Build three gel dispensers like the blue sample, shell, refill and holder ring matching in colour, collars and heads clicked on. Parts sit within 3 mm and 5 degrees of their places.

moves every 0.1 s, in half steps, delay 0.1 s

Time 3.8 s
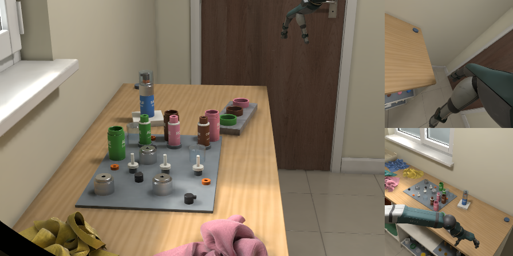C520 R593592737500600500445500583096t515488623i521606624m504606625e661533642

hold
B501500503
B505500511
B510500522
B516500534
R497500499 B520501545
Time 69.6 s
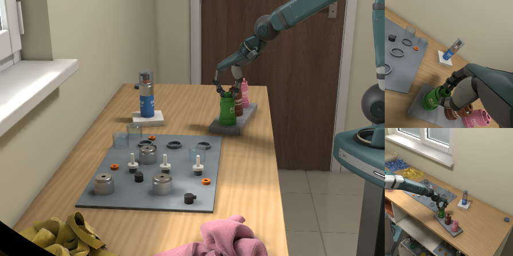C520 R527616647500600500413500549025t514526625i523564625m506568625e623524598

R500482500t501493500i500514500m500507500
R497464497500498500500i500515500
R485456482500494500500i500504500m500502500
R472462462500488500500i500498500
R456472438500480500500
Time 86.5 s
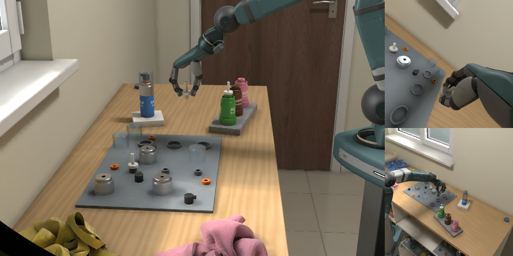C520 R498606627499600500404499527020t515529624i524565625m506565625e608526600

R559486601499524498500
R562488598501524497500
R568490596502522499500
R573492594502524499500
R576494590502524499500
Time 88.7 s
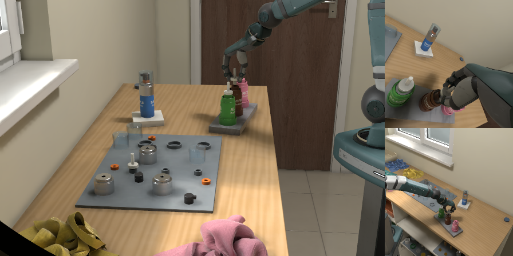C520 R534611669500600500423500564020t515529624i524565625m506565625e621524601

R500510500
R500512500
R500512500
R500510500
R500510500
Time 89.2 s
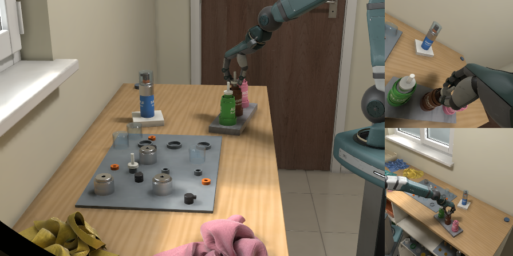C520 R534613669500600500423500564020t515529624i524565625m506565625e620524602

R500510500
R500508500
R500508500
hold
hold
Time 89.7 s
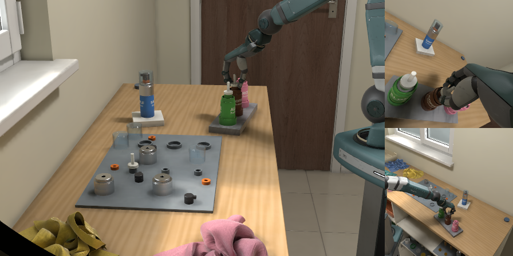C520 R534615669500600500423500564020t515529624i524565625m506565625e619524602

hold
Rt500506499i499496499m500497499
Rt500501500i500499500m500499500
Rt500498500i500502500m500502500
Rt500496500i500505500m500505500
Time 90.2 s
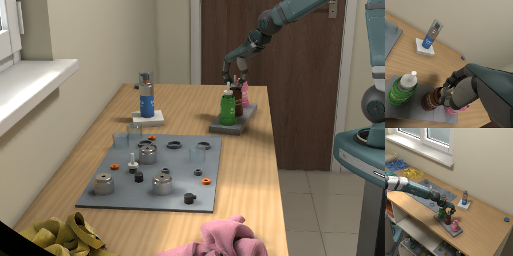C520 R534615669500600500423500564023t515528625i524565625m506566625e620524602

Ri500505500m500505500
Rt500497500m500503500
Rt500498500
hold
R500488500t500495500i500504500m500504501
R500466500
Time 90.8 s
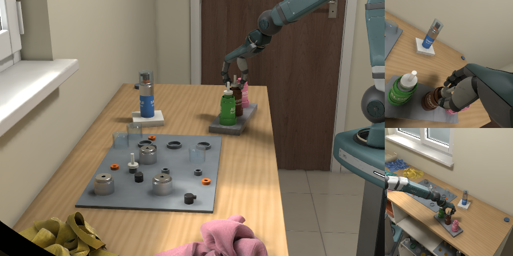C520 R534615669500600500423500564032t515523624i524571626m506571625e620524602

R500444500
R499432498
R486438492500496500500
R467454483500492500500
R441472469500486500500
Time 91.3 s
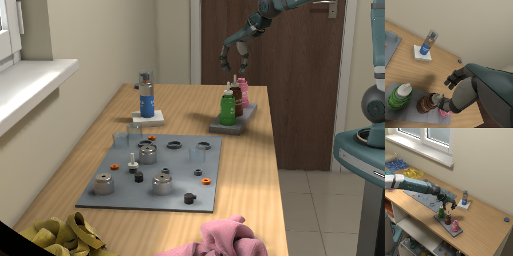C520 R531601667500600500422500562039t515520624i524574626m506574626e623524599

R420486454500480500500
R406496440500478500500
R405506432500476500500
R406510425500476500500
R409514420498478501500
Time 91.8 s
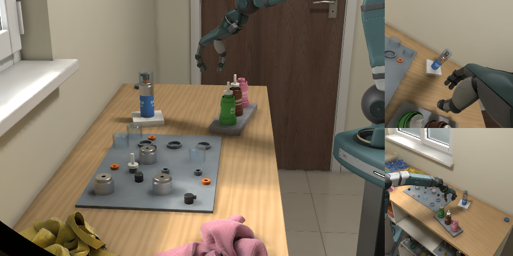C520 R510600653501600500411500546039t515520624i524574626m506574626e612526603

R411516415499478503500
R416518411499478503500
R421518407501478502500
R424520405500478500500
R429522401498478501500
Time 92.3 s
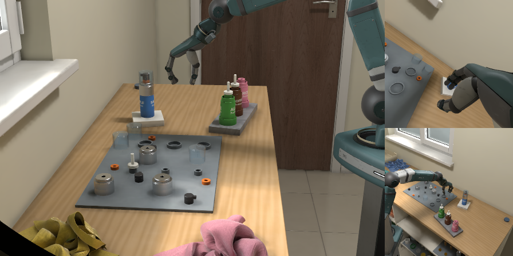C520 R489604632501600500404501528039t515519624i524574626m506574626e599529603

R433522400499480503500
R438524397499480503500
R444526395498480501500
R447528392500480500500
R451528390499480503500
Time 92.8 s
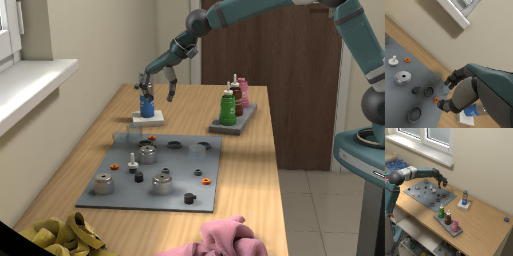C520 R474610607501600500401501510039t515519624i524574626m506574626e587534599

R455528391499480503500
R459530389498482501500
R463532390500482500500
R469536392500482500500
R476536400499484503500
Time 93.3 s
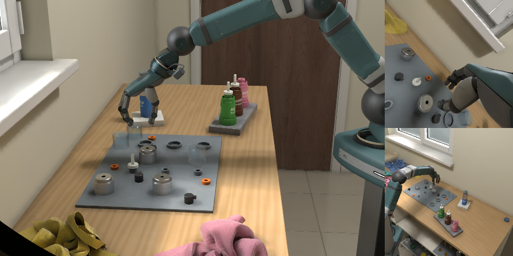C520 R464618580501600500400501493039t515519624i524574626m506574626e577541591

R482538415499486503500
R489536438
R495536465500494500500
R498526484
R500514494
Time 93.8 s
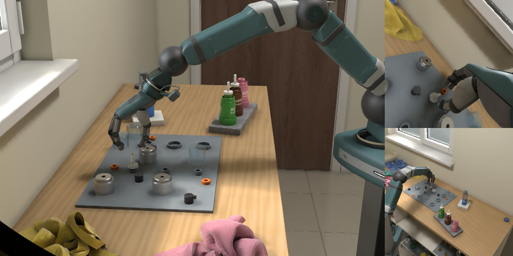C520 R461627567500600500401500486039t515519624i524574626m506574626e571546587

hold
hold
R500516500
R500534500
R500548500
R500548500
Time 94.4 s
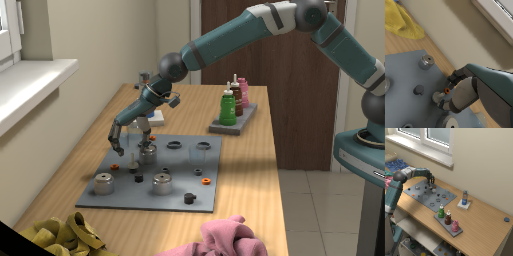C520 R461632567500600500401500486039t515519624i524574626m506574626e570548586

R501540502
R501530502
R500516500
R500506500
hold
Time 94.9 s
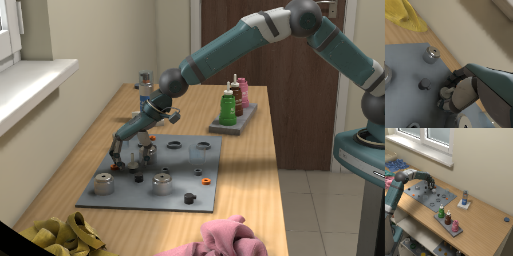C520 R461640567500600500401500486039t515519624i524574626m506574626e568550586

Rt500506500i500495500m500494500
hold
Rt500506500i500494500m500494500
Rt500505500i500494500m500494500
Rt500504500i500494500m500494500
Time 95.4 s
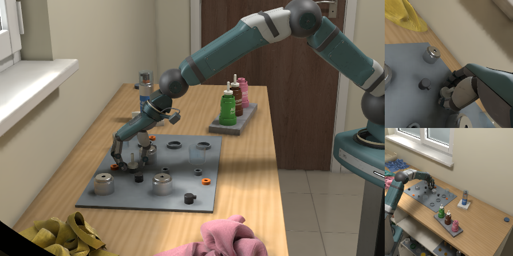C520 R461640567500600500401500486026t515526624i524568626m506567626e568550586

Rt500504500i500494500m500494500
Rt500499500m500499499
Rt501505498i499498499m500498498
Rt501511497i499497498m500496497
Rt502516496i499495498m500494498
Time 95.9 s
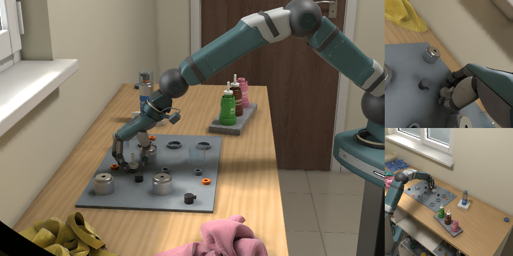C520 R461640567500600500401500486022t515527624i524564625m506564625e568550586

R500496500t501514496
R500478500t501513497
R501458504t501512497
R502448521500504500500i499493498
R504450543500508500500
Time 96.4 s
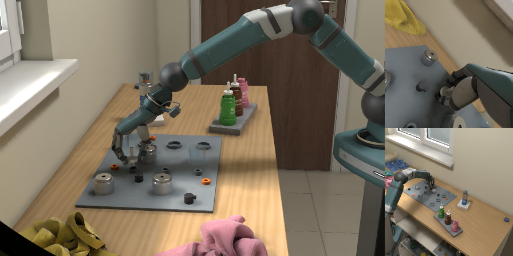C520 R461633568500600500401500487020t515529624i524565625m506564625e570547587

R507454572500512500500
R513458594500516500500
R518462607500518500500
R522466612500520500500
R525468615499520498500
